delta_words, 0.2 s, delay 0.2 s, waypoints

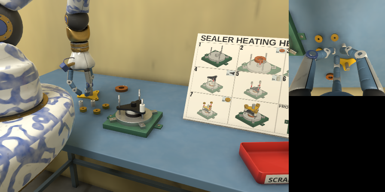R -217 336 833, 0 100 0, -61 0 79, 18, tips 0 -17 146, 15 9 146, -14 8 146. Base. Camera 404, 0 39 92, 100 0 0

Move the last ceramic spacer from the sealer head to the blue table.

R right 84 up 40 near 58 tipleft 1 open 1t500501500i500500500m499501500 B500500500
